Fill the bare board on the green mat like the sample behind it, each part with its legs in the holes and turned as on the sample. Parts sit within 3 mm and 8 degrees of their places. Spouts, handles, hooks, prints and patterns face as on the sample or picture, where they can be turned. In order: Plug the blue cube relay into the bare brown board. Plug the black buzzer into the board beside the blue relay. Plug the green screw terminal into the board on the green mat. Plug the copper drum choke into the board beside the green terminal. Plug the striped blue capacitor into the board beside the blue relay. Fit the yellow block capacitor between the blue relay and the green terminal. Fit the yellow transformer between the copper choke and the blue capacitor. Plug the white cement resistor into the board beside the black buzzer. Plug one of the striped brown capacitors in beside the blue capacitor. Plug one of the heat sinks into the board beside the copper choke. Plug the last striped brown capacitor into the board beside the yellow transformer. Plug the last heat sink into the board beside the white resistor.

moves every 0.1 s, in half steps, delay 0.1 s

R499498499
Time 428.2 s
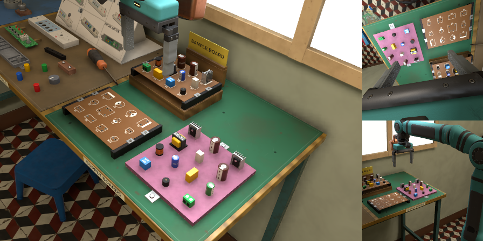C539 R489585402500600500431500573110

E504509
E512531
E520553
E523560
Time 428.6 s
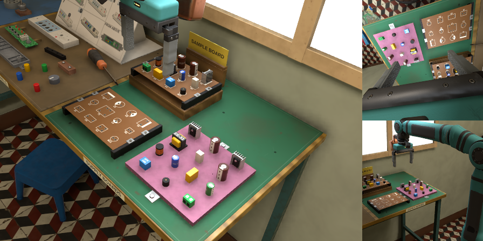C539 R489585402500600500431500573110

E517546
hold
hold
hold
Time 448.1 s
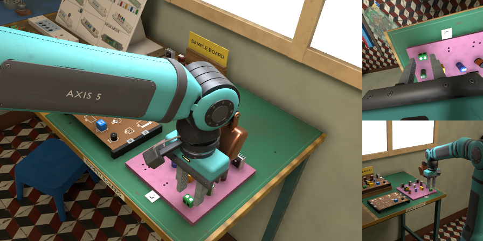C539 R513632358499600500429500570034

R497528500
R500524500
R500516500
R499510499
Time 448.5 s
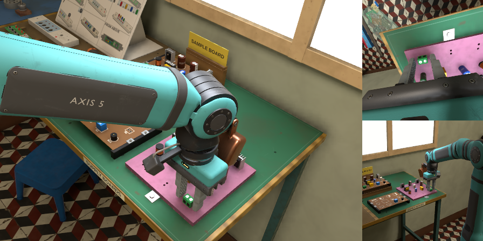C539 R513636358499600500429500571034

hold
hold
hold
R499496501500500500466
hold
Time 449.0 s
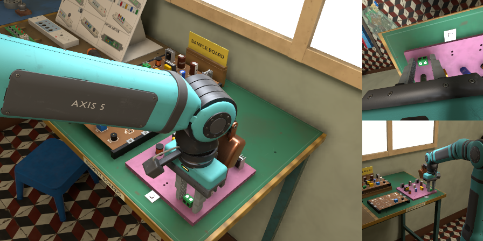C539 R513637358499600500429500571034

hold
R499498499
hold
hold
R499480499
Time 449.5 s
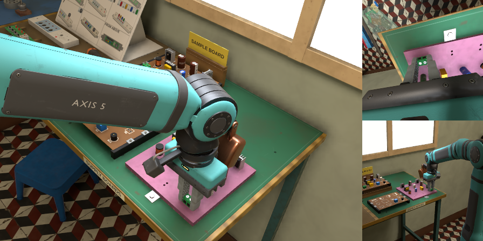C539 R513637358499600500429500571020

R496460501
R489436508
R477426520
R455440542
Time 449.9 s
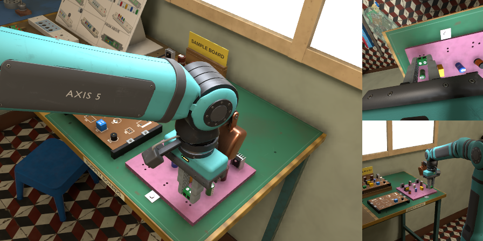C539 R512628360499600500429500570020

R433466563
R416488580
R409496587
R406498587
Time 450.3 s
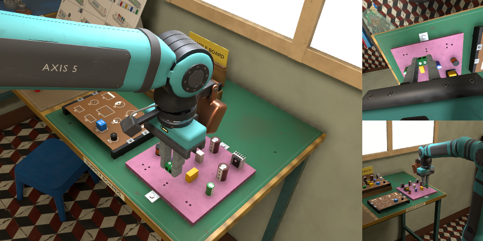C539 R500624372500600499429500570020

R405498589
R406498587
R406500590
R408500589
